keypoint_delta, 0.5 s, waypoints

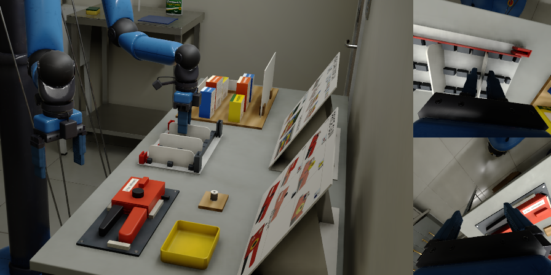R -295 557 1157, 0 100 -1, 65 0 76, 94. L -31 637 1632, 0 100 0, 24 0 97, 24. Base. Camera 683, 2 38 93, 100 -6 0

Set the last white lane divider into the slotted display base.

R500500500 L510435533501499499501499500 B500500500
